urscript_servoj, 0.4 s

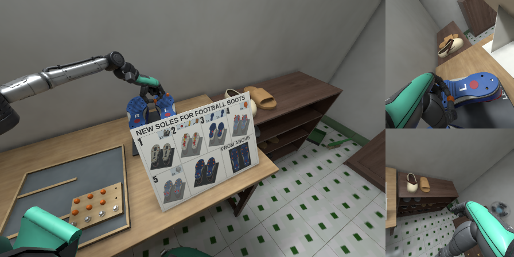R joints -2 128 37 88 117 -77 21, 480 -335 551, 0 0 -100, 100 0 0, 96, tips 15 -12 123, 21 106 124, 4 106 125, -13 107 122, -28 104 102. L joints 94 66 -94 73 112 -52 -36, 589 389 177, -2 -1 -100, -82 57 1, 4, tips 18 -33 106, 18 -59 108, 7 -45 63, -10 -42 56, -22 -42 51. Torso joints 260. Base. Head 20 39. Camera 127 30 556, 66 27 -70, 34 -94 -4
servoj([-0.0335, 2.2348, 0.6391, 1.5442, 2.0437, -1.3462, 0.3615]) # right
rq_move(0) # right
set_thumb([0.015, -0.012, 0.123]) # right
set_index([0.021, 0.106, 0.124]) # right
set_middle([0.004, 0.106, 0.125]) # right
set_ring([-0.013, 0.107, 0.122]) # right
set_little([-0.028, 0.104, 0.102]) # right
servoj([1.6327, 1.1465, -1.6457, 1.2741, 1.9599, -0.9123, -0.6234]) # left
rq_move(244) # left
set_thumb([0.018, -0.033, 0.106]) # left
set_index([0.018, -0.059, 0.108]) # left
set_middle([0.007, -0.045, 0.063]) # left
set_ring([-0.010, -0.042, 0.056]) # left
set_little([-0.022, -0.042, 0.051]) # left
set_torso([0.260])
set_base([0.000, 0.000, 0.0000])
set_head([0.3493, 0.6806])

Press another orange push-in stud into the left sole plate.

servoj([-0.0311, 2.2353, 0.6402, 1.5441, 2.0449, -1.3489, 0.3621]) # right
servoj([1.6291, 0.8819, -1.6860, 0.9958, 1.8926, -0.8170, -0.4378]) # left
rq_move(255) # left
set_thumb([0.018, -0.038, 0.103]) # left
set_index([0.019, -0.052, 0.105]) # left
set_ring([-0.010, -0.042, 0.057]) # left
set_base([0.000, 0.000, -0.0003])
